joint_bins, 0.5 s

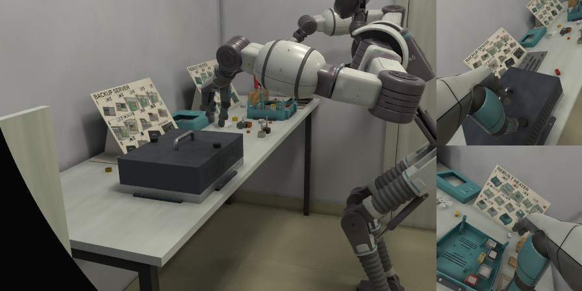R joints 61 105 -23 127 82 -56 38, 582 -464 1014, 0 0 -100, 100 0 0, 119, tips 21 -28 143, 30 144 145, 6 145 145. L joints 143 107 -97 111 106 -67 -26, 523 598 992, 5 -3 -100, -87 49 -6, 19, tips 21 -31 153, 23 -85 155, 8 -55 93. Torso joints 337. Base. Camera -35 1877 1325, 38 -88 -29, -92 -39 -4

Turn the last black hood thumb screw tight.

128 128 128 128 128 128 128 255 128 128 128 128 128 128 128 128 128 120 136 134 152 73 139 220 40 128 128 128 128 128 128 128 128 128 127 128 128 128
